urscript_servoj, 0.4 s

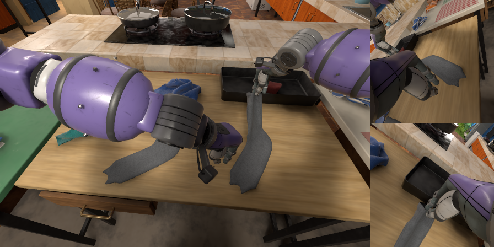R joints 111 47 -93 79 -117 56 -133, 655 -264 933, -3 1 -100, 100 -9 -3, 0, tips 15 38 125, 22 51 126, 4 49 126, -13 47 121. L joints 118 24 -105 125 49 -51 58, 375 -92 930, 2 -4 -100, -51 86 -4, 2, tips 13 -38 124, 23 -56 127, 4 -54 125, -13 -56 122. Torso joints 426. Base. Head 0 49. Camera 166 0 1306, 66 0 -75, 0 -100 0
servoj([1.9422, 0.8169, -1.6211, 1.3826, -2.0485, 0.9824, -2.3178]) # right
rq_move(255) # right
set_thumb([0.015, 0.038, 0.125]) # right
set_index([0.022, 0.051, 0.126]) # right
set_middle([0.004, 0.049, 0.126]) # right
set_ring([-0.013, 0.047, 0.121]) # right
servoj([2.0530, 0.4117, -1.8378, 2.1832, 0.8584, -0.8931, 1.0092]) # left
rq_move(248) # left
set_thumb([0.013, -0.038, 0.124]) # left
set_index([0.023, -0.056, 0.127]) # left
set_middle([0.004, -0.054, 0.125]) # left
set_ring([-0.013, -0.056, 0.122]) # left
set_torso([0.426])
set_base([0.000, 0.000, 0.0000])
set_head([0.0015, 0.8496])

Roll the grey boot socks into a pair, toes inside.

set_thumb([0.016, 0.055, 0.119]) # right
set_index([0.020, 0.040, 0.122]) # right
set_middle([0.005, 0.043, 0.123]) # right
set_ring([-0.013, 0.047, 0.122]) # right
servoj([1.9897, 0.2919, -1.8147, 2.1076, 0.7849, -1.0067, 1.1425]) # left
rq_move(152) # left
set_thumb([0.014, -0.020, 0.124]) # left
set_index([0.022, -0.074, 0.125]) # left
set_middle([0.004, -0.072, 0.125]) # left
set_ring([-0.013, -0.073, 0.122]) # left
